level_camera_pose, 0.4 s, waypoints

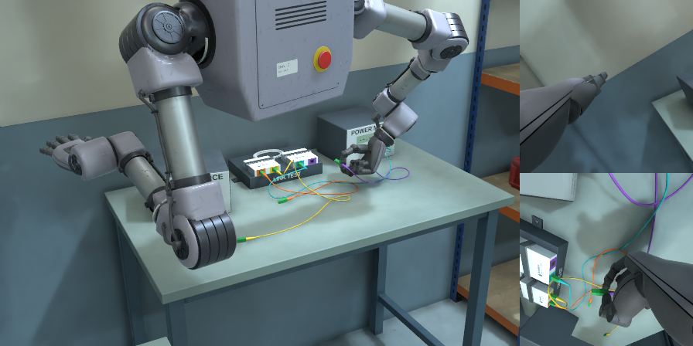R 209 712 1662, -97 14 -21, 14 99 4, 0, tips 15 35 108, 21 54 110, 5 45 62, -12 42 56, -28 40 51. L -428 563 1304, -22 85 49, 52 52 -68, 29, tips 56 -104 74, 30 -143 97, 5 -153 102, -20 -145 97, -44 -122 85. Base. Camera 789, -1 40 92, 100 3 0
R552678665403514479514599504000t500500500i500500500m500500500r500500500l500500500 L393641576478585549552552432029t500500500i500500500m500500500r500500500l500500500 B500500500

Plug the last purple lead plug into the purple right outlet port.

R541682673401513505511597478000t502510496i499490494 L393641576478585549551552432029t499500500
